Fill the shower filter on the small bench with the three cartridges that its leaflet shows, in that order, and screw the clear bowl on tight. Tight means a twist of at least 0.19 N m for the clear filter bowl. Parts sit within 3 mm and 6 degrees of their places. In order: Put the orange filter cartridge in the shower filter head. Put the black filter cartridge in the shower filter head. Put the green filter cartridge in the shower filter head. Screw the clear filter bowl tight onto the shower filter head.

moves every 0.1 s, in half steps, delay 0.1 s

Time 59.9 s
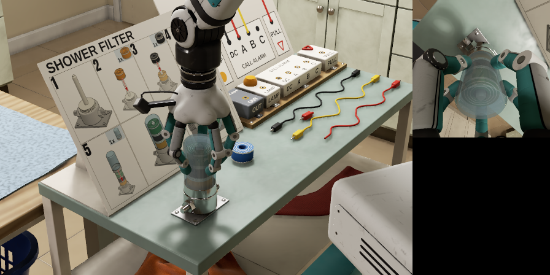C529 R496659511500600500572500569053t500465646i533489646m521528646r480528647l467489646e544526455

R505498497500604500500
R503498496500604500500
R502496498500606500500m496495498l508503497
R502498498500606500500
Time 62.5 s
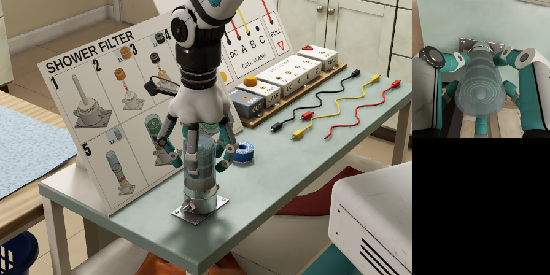C529 R497659511501600501598499521064t500460647i538488647m524532647r477532647l462487647e544525455

R502498498498404500500
R502498498498404500500
R502498500500410502500t500502500i497501500m499499500r502498500l502501500
R502496498500446502500t500505500i494502500m497496500r504495500l505502500
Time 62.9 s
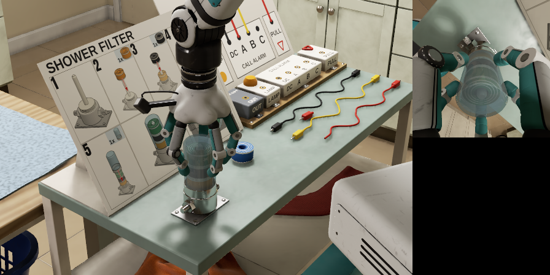C529 R496659511500600500551500586065t500459647i538488647m524532647r476533647l462487647e544526455

R502496498500482500500
Rt500505500i495501500m497496500r503495500l505502500
R502498498500502500500t500501500i497501499m499499500r501498499l501501500
R504498499t500503499i493502497m497496498r504494497l505502498
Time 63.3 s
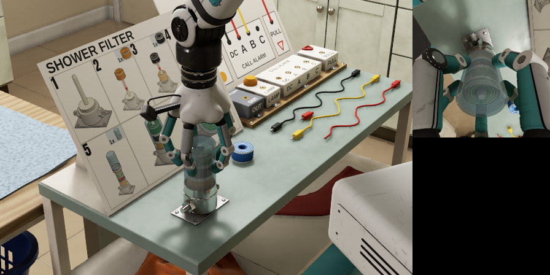C529 R496659511500600500537500593056t500464647i535489647m521529647r480528647l467489647e544525455

R504498499500508500500t500506498i489503496m494493497r506491496l509503497
R504498499500534500500r506492497
R502498498500562500500t500506498r505493497
R502498498500574500500l507502497
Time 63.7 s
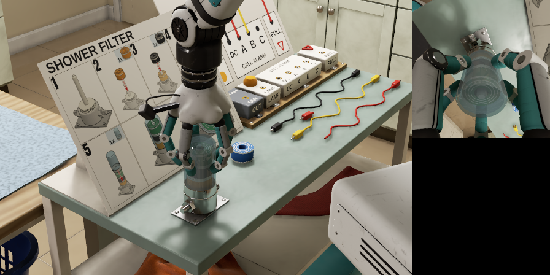C529 R496659511500600500548500588053t500465646i534489647m521528646r481527646l468490646e544525455

R502498498500576500500i490504496m495494497
R504498499500576500500
R504498499502576500500
R504498499502576500500
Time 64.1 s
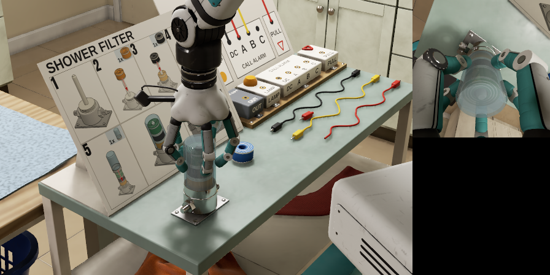C529 R496659511500600500588500548053t500465646i534489647m521528646r481527646l468489646e544526455

R504498501500572500500
R504498501500562500500
R504498501500550500500m495496498r503493498l508500498
R504496501500538500500i491507497m494497498l508499498
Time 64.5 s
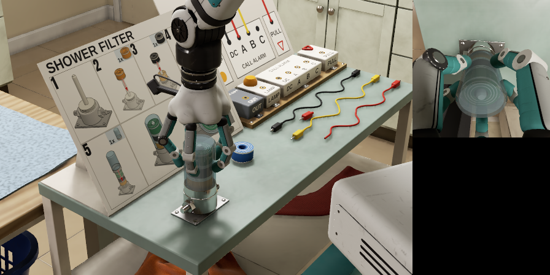C529 R496659511500600500600500497053t500464646i533487646m522527646r482528646l467491646e544526455

R504496501500528500500i492508497m493497498r501491497l509497497
hold
R504498499502506500500i493509497m493498498l510495497
hold
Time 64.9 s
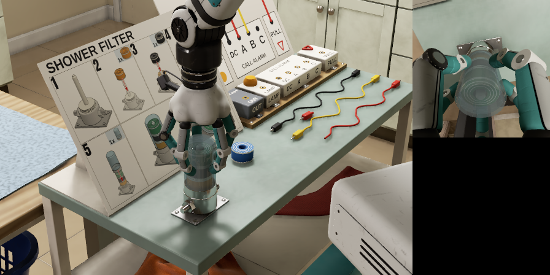C529 R496659511500600500597500478053t500464646i532487646m522526646r482528646l466492646e544526455

Ri494510497r499490497
Rt500505498i494505498m495499499r501494498l507499498
Rt500502500i498502500m499500500r500498500l503499500
Rt500499500i500499500m501500500r500501500l499500500
Ri501500500
R502498500i501500500m501501500r499501500
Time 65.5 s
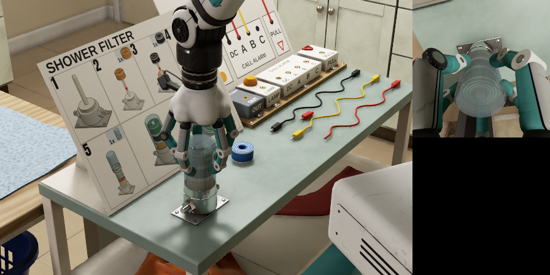C529 R497659511500600500597500477054t500463647i533486647m522526646r483529646l465492646e544525455

Rt500499500i501500500l500499500
Rt500497500i503499500m502503500r498502500l498498500
Rt500494500i506499500m503506500r494505500l494496500
Rt500496500i506500500m503506501l493495500
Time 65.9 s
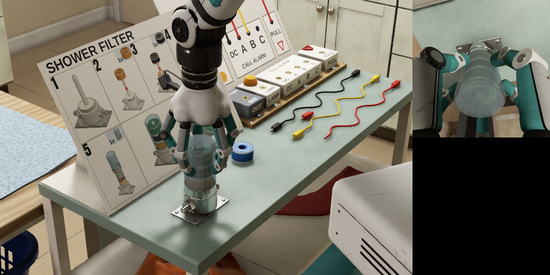C529 R497659511500600500597500476059t500460647i535486647m523528646r481531646l463491646e544526455

Rm502505501r495504500l496497500
Rl499498500
Ri501501500m500502500
R502494498t500499500i502500500m500502500r498501500l500499500
